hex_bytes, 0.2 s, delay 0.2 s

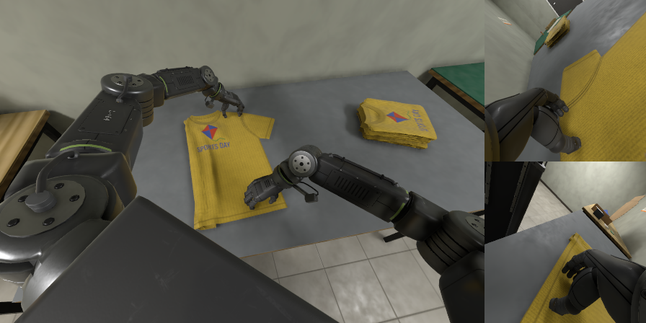R 59 541 221, 0 100 0, -97 0 -24, 46, tips 13 10 104, 18 69 105, 3 69 106, -11 69 102, -24 70 91. L -41 542 617, -2 100 7, -97 0 -24, 45, tips 12 -10 104, 18 -68 105, 4 -68 105, -11 -69 102, -23 -71 92. Base. Head 30 55. Camera 560, 0 82 57, 100 0 0

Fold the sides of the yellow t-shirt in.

7FE7F481C8008008006F08008008008008008008008008008008008008008008007FF80281E8008008006ED800800800800800800800800800800800800800800800800800800800800
